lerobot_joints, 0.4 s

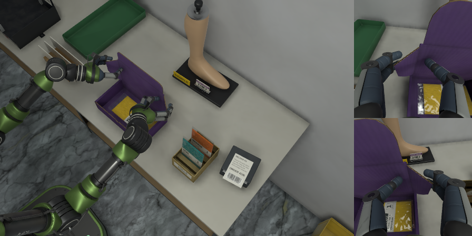R joints -1 15 96 51 -66 60, 733 -118 181, 86 10 -51, 12 -99 0, 44, tips 0 -31 145, 12 30 146, -12 31 147. L joints -3 9 106 38 -58 73, 703 148 181, 86 10 -50, 11 -99 0, 47, tips 0 33 146, 12 -30 147, -12 -31 147. Torso joints 632. Base. Camera 379 -602 1267, 29 33 -90, 74 -67 0
{"right_j1.pos": -1.2, "right_j2.pos": 15.4, "right_j3.pos": 96.5, "right_j4.pos": 50.6, "right_j5.pos": -66.0, "right_j6.pos": 59.5, "right_grip.pos": 35, "right_thumb_x.pos": 0.0, "right_thumb_y.pos": -30.7, "right_thumb_z.pos": 145.4, "right_index_x.pos": 11.5, "right_index_y.pos": 29.8, "right_index_z.pos": 146.2, "right_middle_x.pos": -11.5, "right_middle_y.pos": 31.5, "right_middle_z.pos": 146.7, "left_j1.pos": -3.3, "left_j2.pos": 8.6, "left_j3.pos": 105.6, "left_j4.pos": 38.2, "left_j5.pos": -57.7, "left_j6.pos": 72.5, "left_grip.pos": 37, "left_thumb_x.pos": 0.0, "left_thumb_y.pos": 33.3, "left_thumb_z.pos": 145.9, "left_index_x.pos": 11.5, "left_index_y.pos": -30.4, "left_index_z.pos": 146.5, "left_middle_x.pos": -11.5, "left_middle_y.pos": -31.4, "left_middle_z.pos": 147.1, "t1.pos": 632.4, "forward.pos": 0.0, "left.pos": 0.0, "turn_left.pos": 0.0}

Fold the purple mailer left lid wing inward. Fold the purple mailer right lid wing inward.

{"right_j1.pos": -7.9, "right_j2.pos": 12.5, "right_j3.pos": 100.4, "right_j4.pos": 37.2, "right_j5.pos": -55.5, "right_j6.pos": 73.1, "right_grip.pos": 27, "right_thumb_x.pos": 0.0, "right_thumb_y.pos": -25.8, "right_thumb_z.pos": 145.6, "right_index_x.pos": 11.5, "right_index_y.pos": 25.8, "right_index_z.pos": 146.2, "right_middle_x.pos": -11.5, "right_middle_y.pos": 26.6, "right_middle_z.pos": 145.8, "left_j1.pos": -10.8, "left_j2.pos": 8.2, "left_j3.pos": 106.1, "left_j4.pos": 20.6, "left_j5.pos": -49.8, "left_j6.pos": 89.8, "left_grip.pos": 35, "left_thumb_x.pos": 0.0, "left_thumb_y.pos": 31.2, "left_thumb_z.pos": 145.8, "left_index_x.pos": 11.5, "left_index_y.pos": -30.8, "left_index_z.pos": 146.6, "left_middle_x.pos": -11.5, "left_middle_y.pos": -29.5, "left_middle_z.pos": 146.8, "t1.pos": 632.4, "forward.pos": 0.1, "left.pos": 0.0, "turn_left.pos": 0.0}
